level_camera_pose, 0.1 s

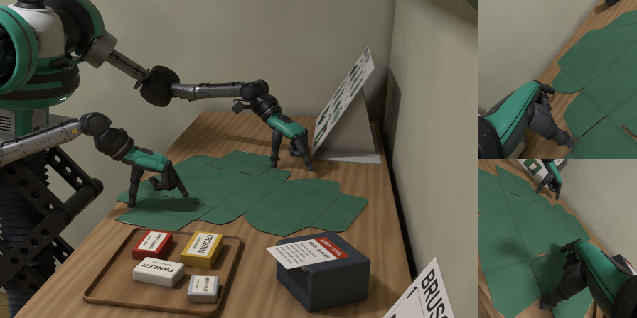R -165 514 1253, 15 99 2, 96 -15 22, 75, tips 15 -16 122, 15 106 124, 6 43 75, -10 40 66, -21 39 60. L 148 512 1485, 14 99 -9, -77 17 61, 71, tips 14 11 123, 15 -106 124, 6 -44 74, -10 -40 66, -21 -39 60. Base. Camera 533, 1 32 95, 100 -2 0
R459629563515599502596485522075t500500500i500500500m500500500r500500500l500500500 L537628621514599491423517561071t500500500i500500500m500500500r500500500l500500500 B500500500

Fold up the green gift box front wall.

R461629563516599501596484523061t501505502m500501500l500499501 L536629625514599490422517560071t502501500m500500501
